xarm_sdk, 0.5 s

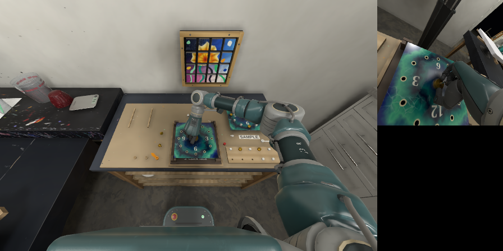R 475 -35 857, 1 0 -100, -93 36 -1, 11, tips 16 28 106, 18 64 107, 6 44 71, -10 40 63, -21 40 57. Base. Head 0 54. Camera 128 -2 1454, 59 0 -81, 0 -100 0
arm.set_servo_cartesian([474.8, -34.5, 857.5, -179.7, 0.2, -111.1])
arm.set_gripper_position(101)
arm.move_thumb(15.8, 27.7, 106.2)
arm.move_index(17.6, 64.5, 107.1)
arm.move_middle(6.2, 43.7, 70.5)
arm.move_ring(-9.8, 40.5, 62.8)
arm.move_little(-20.8, 39.6, 56.8)
base.move(0.0, 0.0, 0.0)
head.move(-0.1, 53.9)

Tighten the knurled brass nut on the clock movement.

arm.set_servo_cartesian([476.7, -38.2, 858.8, -180.3, 0.3, -172.8])
arm.set_gripper_position(0)
arm.move_thumb(17.9, 40.2, 101.0)
arm.move_index(19.6, 51.7, 102.1)
arm.move_middle(6.2, 43.8, 64.5)
arm.move_ring(-9.7, 41.3, 57.1)
arm.move_little(-21.2, 40.6, 52.8)
